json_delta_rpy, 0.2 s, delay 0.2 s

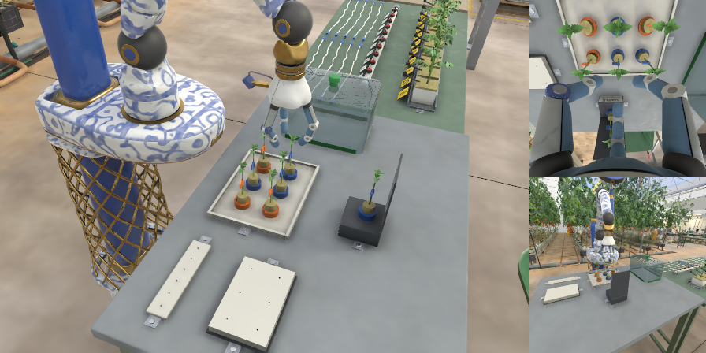R 449 -23 183, 2 1 -100, 44 90 2, 50, tips 0 -33 147, 28 16 147, -28 17 147. Base. Camera 726 -745 719, -32 69 -65, 90 43 3

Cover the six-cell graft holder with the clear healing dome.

{"arm": {"position": {"x": 0.8, "y": 48.2, "z": 7.2}, "rotation": {"roll": -0.4, "pitch": 0.0, "yaw": -0.7}}}
